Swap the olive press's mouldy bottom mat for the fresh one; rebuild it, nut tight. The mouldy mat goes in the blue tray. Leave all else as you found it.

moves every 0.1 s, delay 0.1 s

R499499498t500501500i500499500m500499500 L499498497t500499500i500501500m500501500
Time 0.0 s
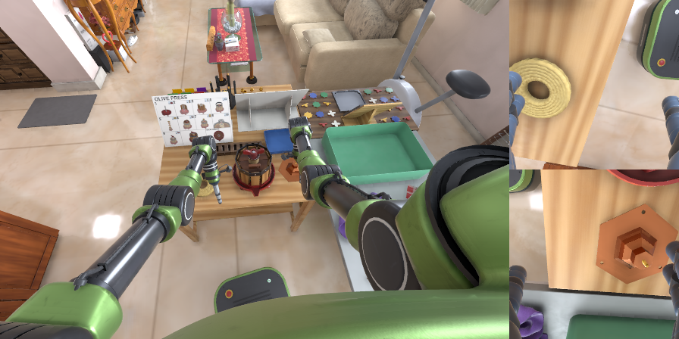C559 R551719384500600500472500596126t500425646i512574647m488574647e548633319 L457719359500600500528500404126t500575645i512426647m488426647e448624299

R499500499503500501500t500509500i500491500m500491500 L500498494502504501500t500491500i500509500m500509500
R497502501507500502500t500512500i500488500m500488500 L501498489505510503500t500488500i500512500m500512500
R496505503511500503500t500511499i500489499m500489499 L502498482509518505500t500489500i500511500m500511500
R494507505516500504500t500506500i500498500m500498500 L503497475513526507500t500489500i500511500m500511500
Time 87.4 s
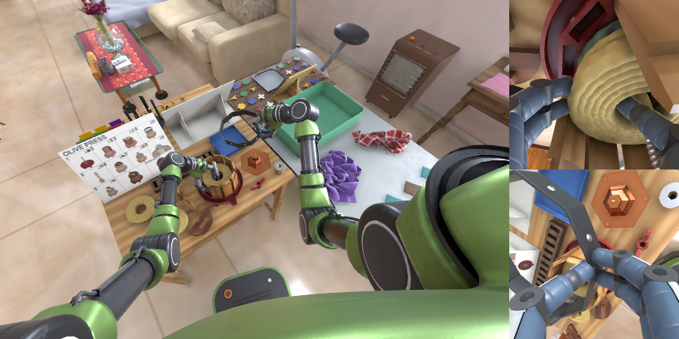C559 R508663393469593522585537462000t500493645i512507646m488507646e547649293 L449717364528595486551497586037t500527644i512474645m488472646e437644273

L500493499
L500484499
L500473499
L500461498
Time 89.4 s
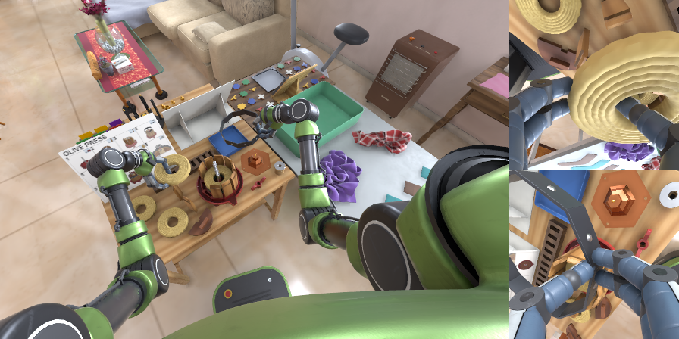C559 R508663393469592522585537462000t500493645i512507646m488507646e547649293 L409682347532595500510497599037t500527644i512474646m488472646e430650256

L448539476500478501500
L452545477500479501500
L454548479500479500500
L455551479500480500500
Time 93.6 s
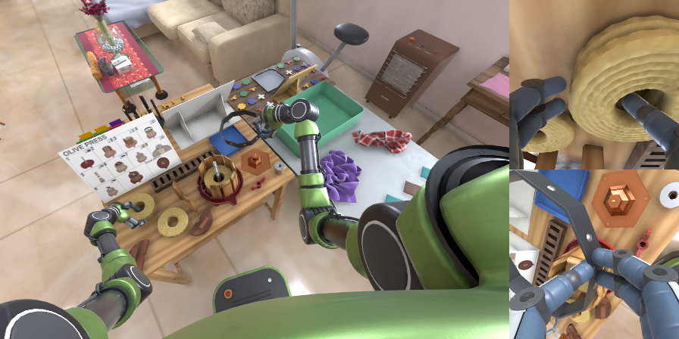C559 R508663393469593522585537462000t500493645i512507646m488507646e548649293 L367736331525595518449497586053t500536646i512466646m488466646e421649251

L507462501500502500500t500502500i500498500m500498500
L517459505500507500500
L530459510500513500500
L540458515500518500500
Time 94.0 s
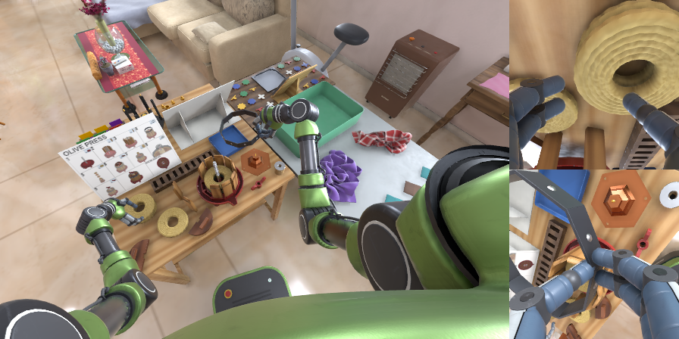C559 R508663393469593522585537462000t500493645i512507646m488507646e548649293 L369726331525595518451497587055t500537646i512464647m488465646e424651248

L547458517500521500500
L550458519500522499500
L551458519500522499500
L552459519500522499500
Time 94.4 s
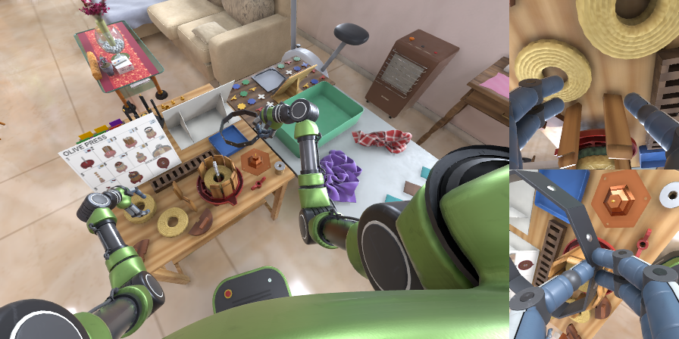C559 R508663393469593522585537462000t500493645i512507646m488507646e547649293 L385710337529595511474497596056t500537646i512464647m488464646e429652248

L553461519500523499500
L554466520500523499500
L556472521500523499500
L558478522500523499500
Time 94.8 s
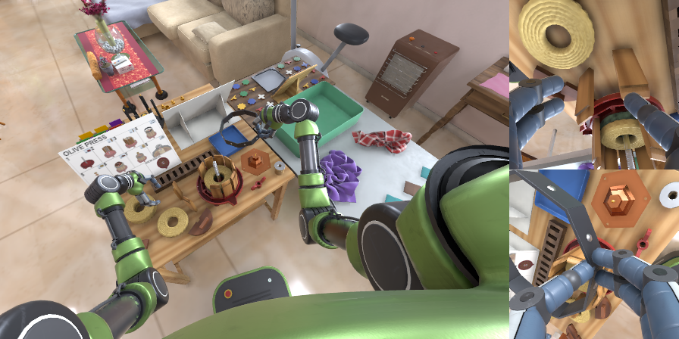C559 R508663393469593522585537462000t500493645i512507646m488507646e547649293 L400699343530595504496497600056t500537646i512464647m488464646e431651250

L561483523500522500500
L563490523500522500500
L564494523500522499500
L564497523500522499500
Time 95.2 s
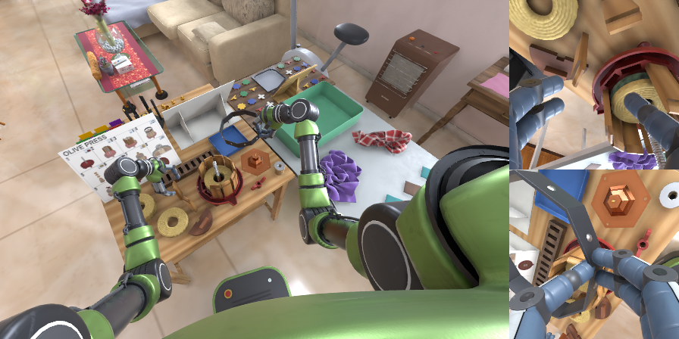C559 R508663393469593522585537462000t500493645i512507646m488507646e547649293 L420694351530595496522497598056t500537646i512464647m488464646e433650256

L560498522500521499500
L553499520501518500500
L540499514501514499500
L523499507
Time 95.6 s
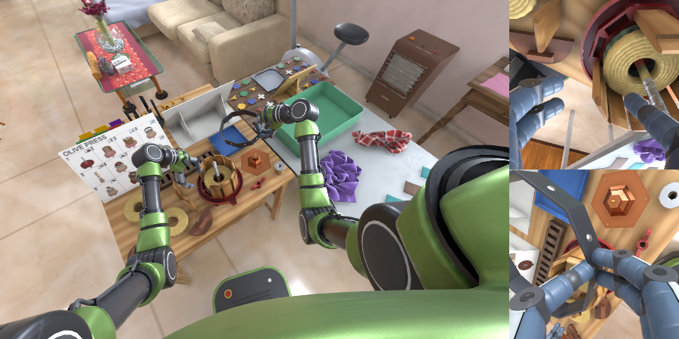C559 R508663393469593522585537462000t500493645i512507646m488507646e547649293 L440693358528595488545498589056t500537646i512464647m488464646e436648265

hold
hold
L500499498500500500500
hold
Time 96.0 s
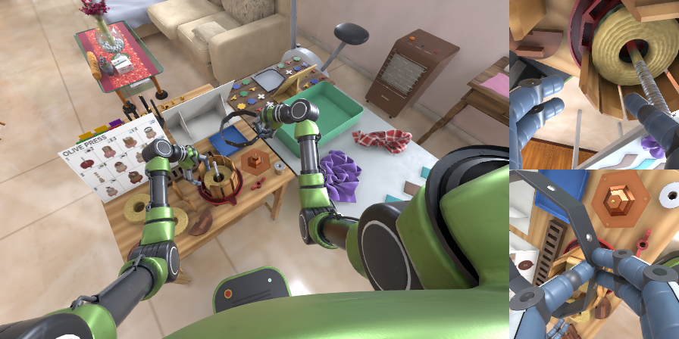C559 R508663393469592522585537462000t500493645i512507646m488507646e547649293 L445693360528595487551497586056t500537646i512464647m488464646e437647267

hold
L501513503
L502526506
L503539509
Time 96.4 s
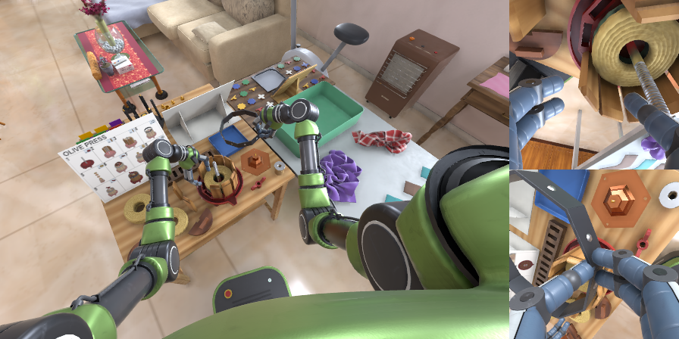C559 R508663393469592522585537462000t500493645i512507646m488507646e547649293 L446695361528595486551497586056t500537646i512464647m488464646e437646267

L503543510
L503545510
L504544509
L504539506
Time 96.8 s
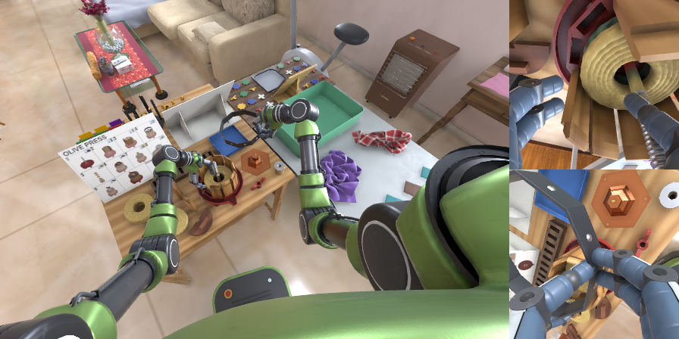C559 R508663393469593522585537462000t500493645i512507646m488507646e547649293 L447711365528595486551498586056t500537646i512464647m488464646e437644273

L504533502
L503525498
L502519494t500496500i500504500m500504500
L502511493t500488500i500512500m500512500
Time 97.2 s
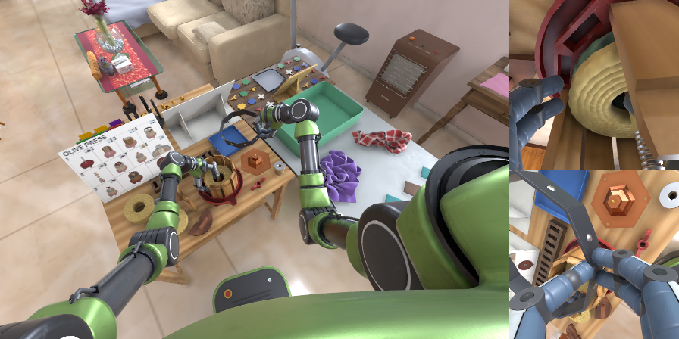C559 R508663393469593522585537462000t500493645i512507646m488507646e547649293 L448721365528595486551497586056t500537646i512464647m488464646e437642276

L503505493t500488500i500512500
Lt500499500i500500499m500499500
Lt500495498i500501499m500502499
Lt500485495i500508497m500511497
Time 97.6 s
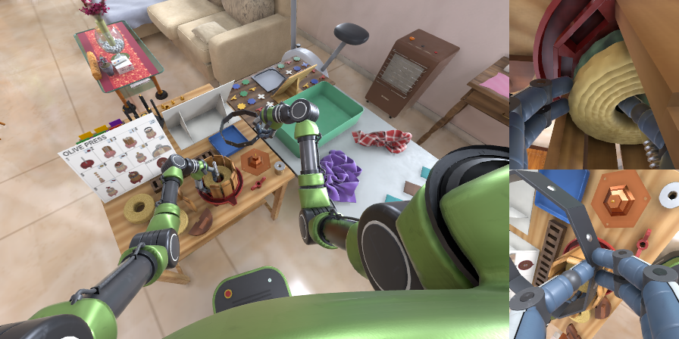C559 R508663393469592522585537462000t500493645i512507646m488507646e547649293 L448723364528595487551497586043t500531646i512471646m488470647e437643275

Lt500475491i500517495m500518495
Lt500478492
Lt500476492i500519495m500521494
Lt500477492
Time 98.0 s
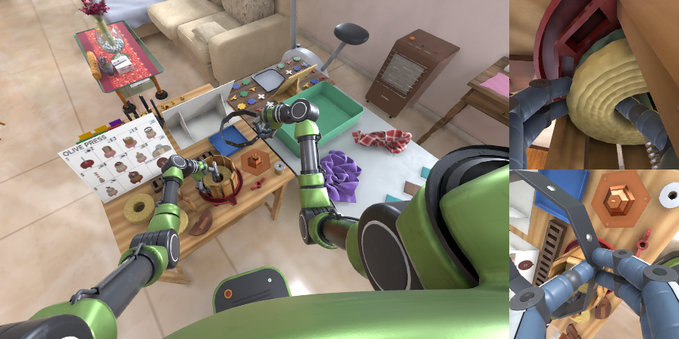C559 R508663393469592522585537462000t500493645i512507646m488507646e547649293 L449723364528595486551498586037t500527644i512473646m488471646e437643275

hold
L499498499m500521494
hold
L499498498
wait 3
L500494499
L500488499
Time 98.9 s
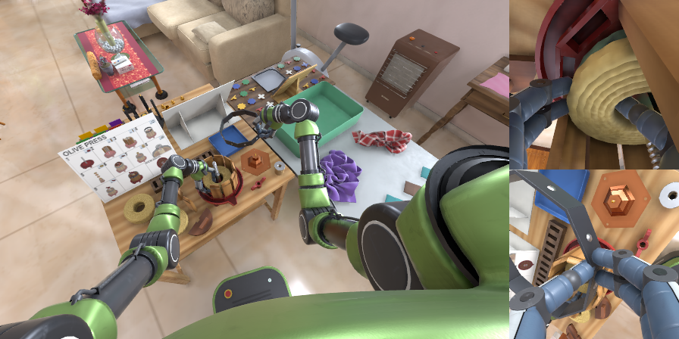C559 R508663393469593522585537462000t500493645i512507646m488507646e547649293 L448723364528595486551498586037t500527644i512473646m488472646e437643274

L500477499
L500466499
L500454499
L500446499
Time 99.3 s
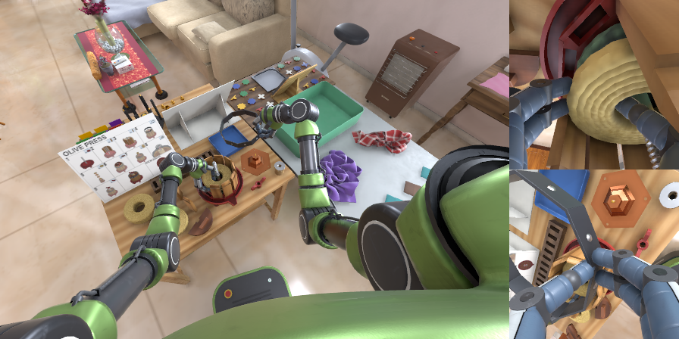C559 R508663393469593522585537462000t500493645i512507646m488507646e547649293 L448717364528595486551497586037t500527644i512473646m488472646e437644272

L500441498
L500439498
L500439498
L499441498
